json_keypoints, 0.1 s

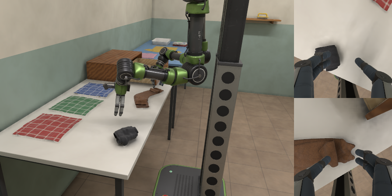R 317 -351 52, 0 0 -100, -55 -83 0, 60, tips 0 -39 145, 12 38 146, -12 38 146. L 395 332 137, 13 5 -99, 36 -93 0, 59, tips 0 39 146, 12 -38 147, -12 -38 146. Base. Camera 30 1386 642, 19 -91 -37, -98 -22 3
{"right": {"points": [316.3, -350.9, 172.3, 338.9, -317.1, 52.4, 294.4, -384.1, 52.1], "thumb": [0.0, -39.3, 145.4], "index": [11.5, 38.3, 146.4], "middle": [-11.5, 38.2, 146.4]}, "left": {"points": [379.7, 326.1, 255.4, 409.9, 295.2, 136.6, 381.0, 369.2, 136.6], "thumb": [0.0, 38.9, 145.7], "index": [11.5, -37.8, 147.0], "middle": [-11.5, -37.5, 146.5]}, "base": [0.0, 0.0, 0.000]}

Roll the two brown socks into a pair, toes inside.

{"right": {"points": [302.6, -372.4, 157.3, 332.5, -327.4, 42.0, 285.6, -398.1, 33.7], "thumb": [0.0, -41.8, 145.4], "index": [11.5, 40.0, 146.4], "middle": [-11.5, 40.0, 146.4]}, "left": {"points": [379.9, 326.2, 255.3, 410.1, 295.3, 136.5, 381.2, 369.4, 136.5], "thumb": [0.0, 38.6, 145.7], "index": [11.5, -38.2, 147.0], "middle": [-11.5, -37.9, 146.5]}, "base": [0.0, 0.2, 0.000]}
